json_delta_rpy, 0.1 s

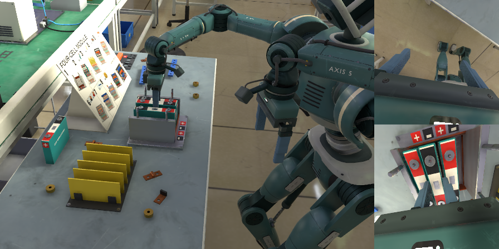R 526 -281 119, 0 1 -100, 25 97 1, 27. L 329 256 330, 0 0 -100, 0 -100 0, 110. Base. Camera 638 881 824, -16 -81 -57, -99 17 4

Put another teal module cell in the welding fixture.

{"right": {"grip": 0.34}}
